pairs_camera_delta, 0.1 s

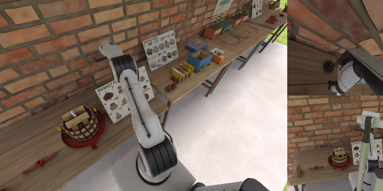R -216 -210 1086, 30 71 64, -18 -61 77, 40, tips 22 24 177, 22 109 178, 9 62 106, -14 57 94, -30 55 85. Base. Camera 862, 0 -63 -78

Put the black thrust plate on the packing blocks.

position x=+7 y=-7 z=+48 rotation rx=+7.4 ry=+5.0 rz=-3.4 grip=-1 thumb thumb_x=+0 thumb_y=+0 thumb_z=+0 index index_x=+0 index_y=+0 index_z=+0 middle middle_x=+0 middle_y=-1 middle_z=-1 ring ring_x=+0 ring_y=+0 ring_z=+0 little little_x=+0 little_y=+0 little_z=+0 | base forward=+0 left=+0 turn_left=+0.0
